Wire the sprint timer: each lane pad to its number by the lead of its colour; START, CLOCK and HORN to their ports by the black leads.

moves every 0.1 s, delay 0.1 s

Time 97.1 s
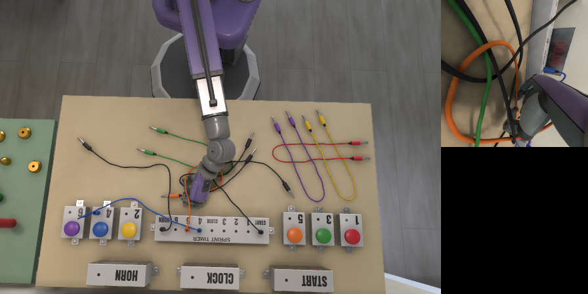C577 R470779274424565498519519404007t518529604i518566605m506536586r491531578l482532570e495734325

hold
hold
hold
R500499504500501500500t499496499i499503500
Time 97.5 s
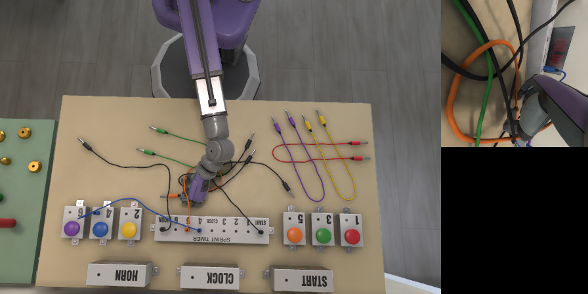C577 R469779274424565497519519404007t518529604i518566605m506536586r491531578l482532570e494735326

R499499508500503500500t499492500i499506500
R498499512499506500500t499492500
R497499512498509500500t499494500
R496499507498513500500
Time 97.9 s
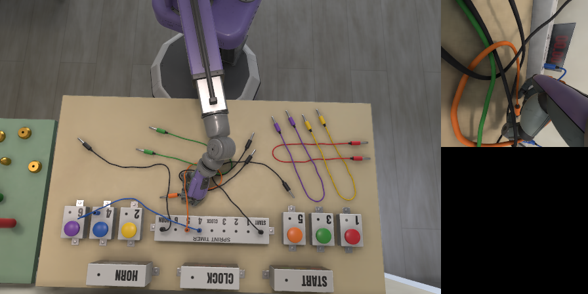C577 R469779277424565501514518403017t517522604i517572605m506536587r491531578l482532570e495735327

R494499500499516500500
R492499494499518500500
R492500493498520500500l501500501
R492500494497520500500
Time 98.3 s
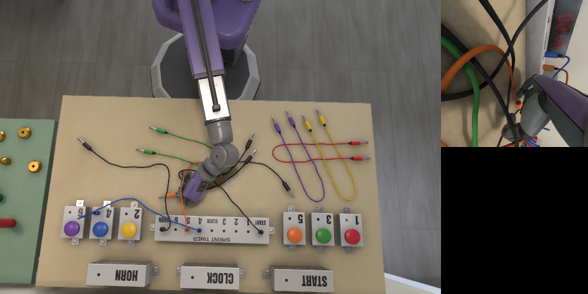C577 R466779277426565517492516402018t516521605i517572605m506536587r491531578l482532570e497735322

R492500495496520501500t500499499
R492500497494519502500t501501500
R492500498494517503500
R495500500496511502500
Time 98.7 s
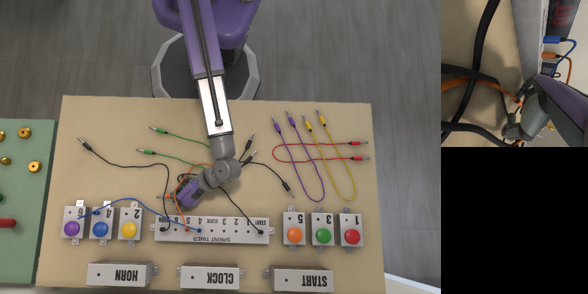C577 R464779276432566532466510407017t517522605i517572605m506536587r491532579l482532571e499737312

hold
R499499501
Rl500501500
hold
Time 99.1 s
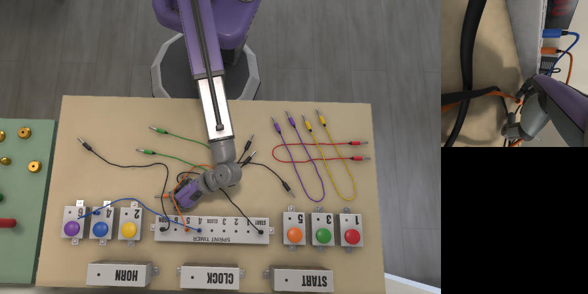C577 R463779276433565535459507409017t517522605i517572605m506536587r491532579l482532571e500738309

hold
R498500501499499500500t500504499i500496500
R497500501499498500500t500505500i500495500l501500501
R497500500498495500500t500505500i500495500
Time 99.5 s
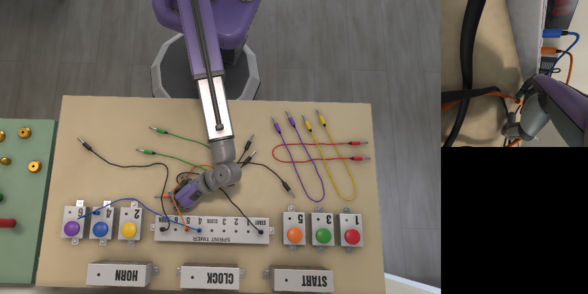C577 R463780276433565534460507409014t517524604i517570605m506536587r491532578l482533570e500738309

R497500499498492500500i501495499
R496500498498490500500i501495499
R496500498498489501500t501502500i501495499
R496500498497489501500t501503500i501495500
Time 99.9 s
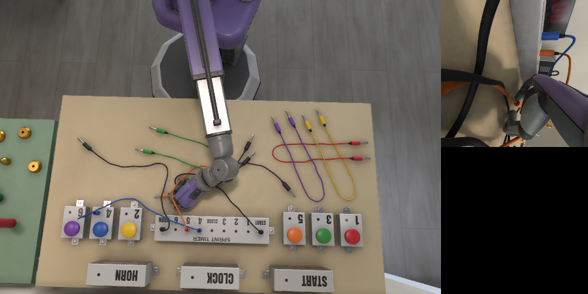C577 R461780275429566526470505405008t517527604i518564605m506536587r491532579l482532571e498738313

R497500499497490500500t501504500i501495499
R497501498497490500500t501504500i500495499
R497501498497490500500t501504500i500495499
R497501498498491500500t501504500i500495499
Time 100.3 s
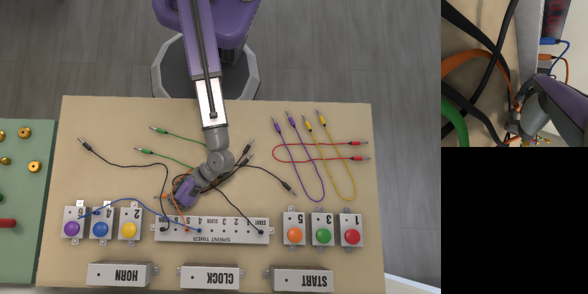C577 R461780273426566513484501401001t516531604i519558604m506536587r491532579l482532571e495739318

R497500498499492500500t502499501i501495499
R498500498499493500500i501495498
R498500499499494500500i501495498
Rt501503499i500498498
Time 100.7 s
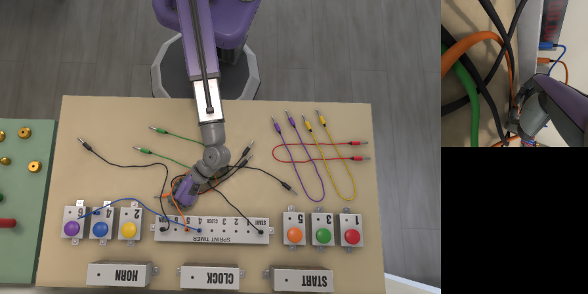C577 R460780272425566504495500400000t517531603i520552602m506536587r491532579l482532571e493739322

R498501500500499500500t502511497i502493495m500499497r500499496l501499497
Rt503517493i503489491m500498496l501499496
Rt503517491i503487489m500498496r500499496l502499496
Rt503517490i504485487m500498496r500499496l502499496
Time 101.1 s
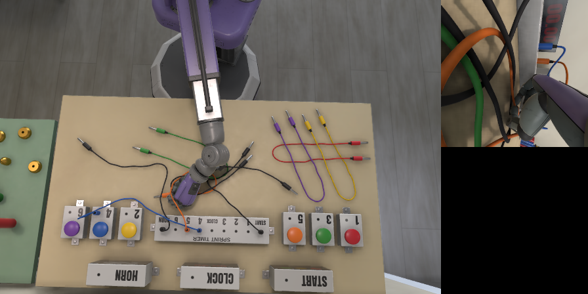C577 R460780272425566503497500400000t516536603i520552602m506535584r491531576l482531567e492739323

Rm500498496r500499496l502500496
Rt503515490i504485487m500499496r500499496l501499496
Rt503515490m500499496r500499496l501499496
R500500500500500498500m501499496r500499496l500499496
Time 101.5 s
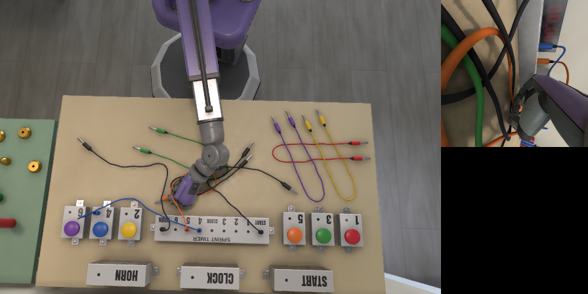C577 R460780272425566503497500400000t517539603i520550602m506533579r492530572l484530562e492739323

R502499500500500494500t503515490m501499496r500499496
R506496501499500488500m500499496r500499496l500501498
R511492501499499481500m500500496r500500496
R516488501499497477500t502512493i503487490m500500497r500500496l500501499
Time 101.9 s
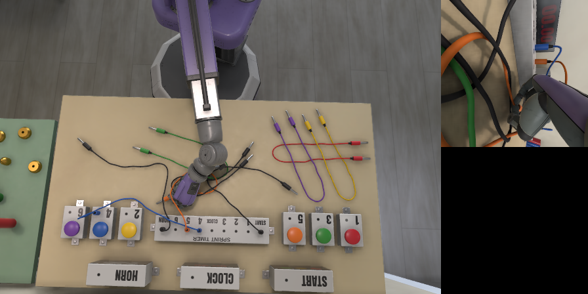C577 R462779272432574502497500400000t517539603i520551602m507532574r492528567l483530558e490737323

R520484501500493474500t502509495i502489492m500500497r500500496l500501499
R524480500501488476500t502511493i503488490m500500497
R527475499501481481500i503488490m500501498
R529471498501475488500t502509494i502490492m500501501r500501499l501500502
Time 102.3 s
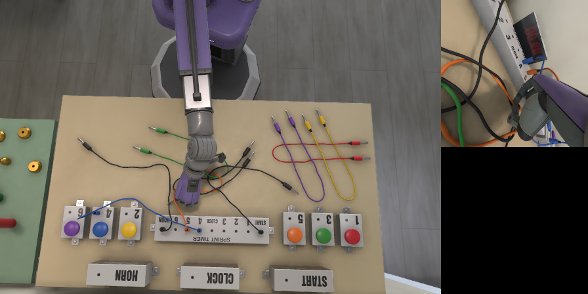C577 R472774272459591497509501400000t517539603i520551602m507532570r492528564l483531556e484726326

R530469497501470494500t502510494i502489491m500501503r500501500l501500503
R532470496500467499500t502507495i502491493m500500504r500501501l501500504
R534471495498465502500t501504498i501494496m500500505r500501502l500500505
R535475495496464504500t501503498i501495496m500501505r500500503l500500506
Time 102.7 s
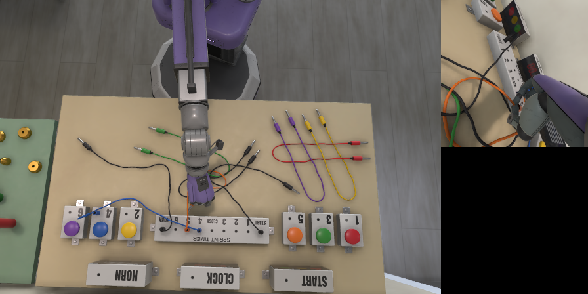C577 R485762270469594483548500412000t517539603i520551602m507533573r492529566l483531558e481716326

R535479495495464505500m499501505r499500504l500500506
R536485498493464506500m499501504
R536492500491464506500
R535498503489464505500m500501503r500500501l500500503
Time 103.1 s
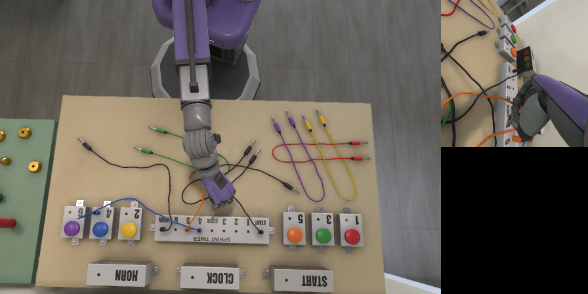C577 R499755268475589462583500444000t516539604i520551603m506534579r491530572l483531564e483710324

R534504505488464504500
R532510509487465503500
R531516511487465502500
R528520512487467500500
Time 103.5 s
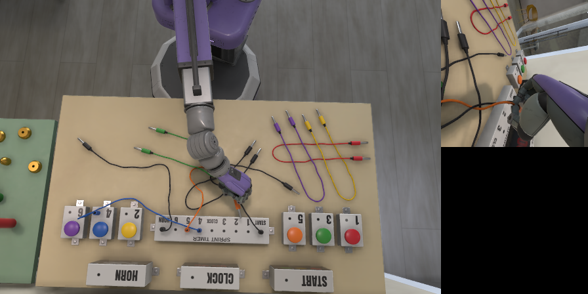C577 R513757269494580440599500489000t516539604i520551603m507534581r492530573l482531565e485714324

R525523512489469499500
R520523512491473498500
R515521510493478498500
R509516507496486498500
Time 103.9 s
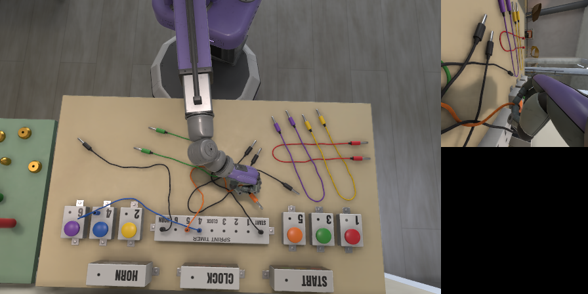C577 R523765273520570431596500529000t516539603i520551603m507534581r492530573l482531566e485724322

R504508504498493499500l501501501
Rl501501500
Rm500500499r500500498
Rm500500498r500500497l501500499
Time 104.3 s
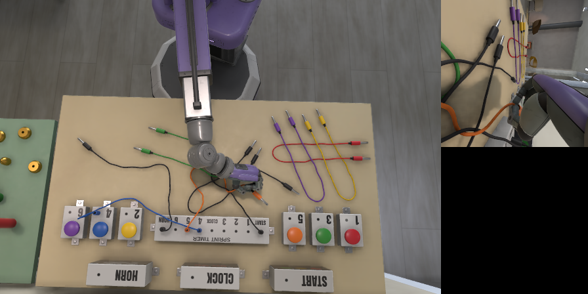C577 R526768274528568432593500537000t516539604i520551603m507534581r492530573l483531565e484729321

R499499501
Rr500500497
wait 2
R504503502501495500500
R510507503501490500500
R516513503500485500500
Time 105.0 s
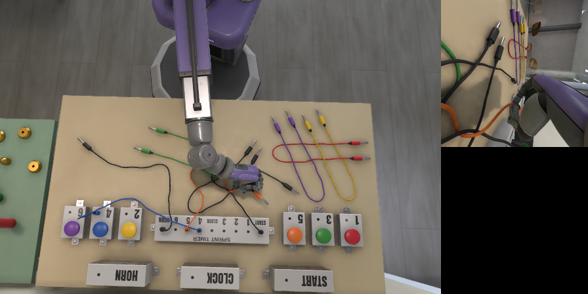C577 R527769275530568433591500541000t516539604i520551603m507534579r492530571l483531564e484729320

R519517503500482500500m500499499
R519518503500482500500
R516516503500484500500m500500501r500500499
R511513502500488500500l500500501
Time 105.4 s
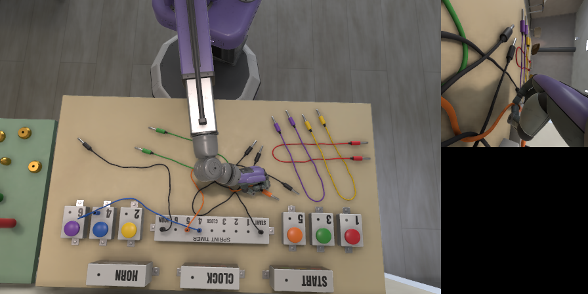C577 R534776276545568442579500561000t516539604i520551603m507534578r492530571l483531564e488735312

R506509501500492500500
R502505501
R500502501m500500499
Rl501500500
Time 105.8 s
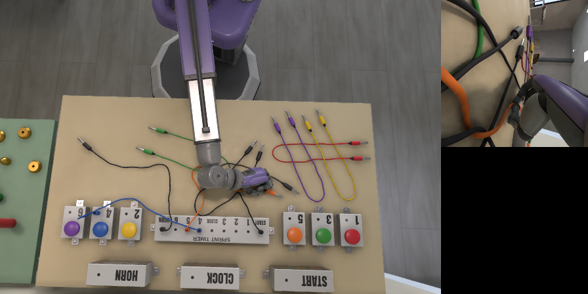C577 R537780276550568446573500568000t516539603i520551603m507534580r492530571l482531564e490738307

hold
hold
Rt502501499i501496497
Rt501496500i499505500m500501503r499500502l500501502
Rt501490500i498515502m500502507r499501503l500501506
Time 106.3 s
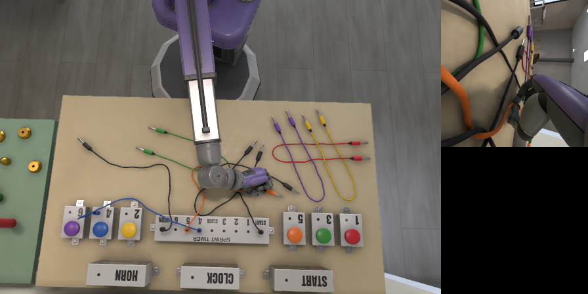C577 R537780276550568446573500568000t516539603i520551602m507534579r492530571l483531564e490739307

Rt501488502i498517503m500502507l500501506
Rt501491501i498513502r500501503l500501505
Rr500501502
Ri499502500r500500502
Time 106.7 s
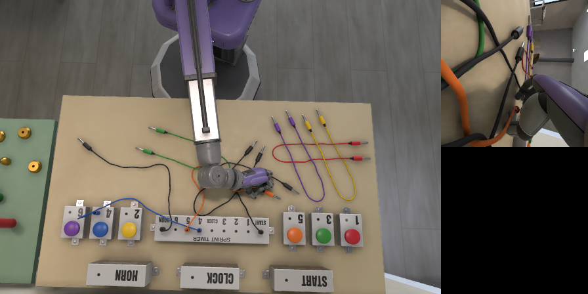C577 R537780276550568446573500568011t517527605i518569605m507536586r491531576l482532569e490739307

hold
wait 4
R500499499501496500500
R502499498501491500500
R503499496501487501500
